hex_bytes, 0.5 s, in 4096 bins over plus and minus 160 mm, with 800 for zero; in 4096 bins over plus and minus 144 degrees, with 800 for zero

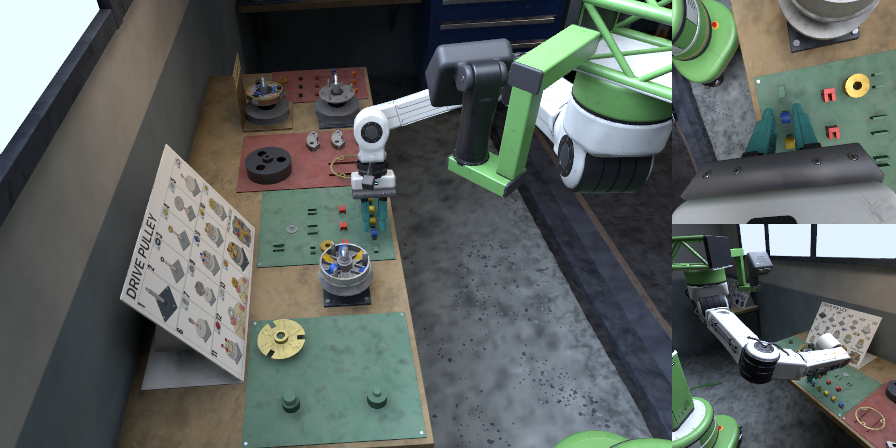R 53 866 926, 2 94 -34, -100 0 -4, 26. Base. Camera 914, -3 68 73, 100 4 0

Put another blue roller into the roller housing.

7CA8058937FA7FF7FEECD800800800
